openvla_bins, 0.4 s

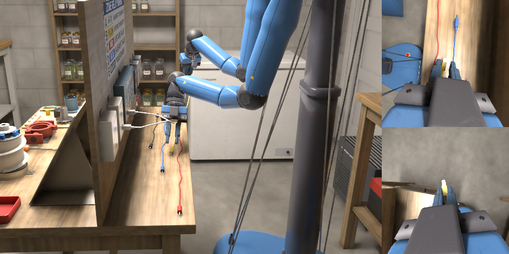R -20 -256 1974, -17 69 71, 93 -12 35, 12. L -68 47 1439, -8 97 -22, -100 -8 1, 22. Base. Camera 601, 1 -94 -35

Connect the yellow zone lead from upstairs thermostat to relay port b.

128 128 128 128 128 128 0 127 149 141 128 131 120 59 128 128 128
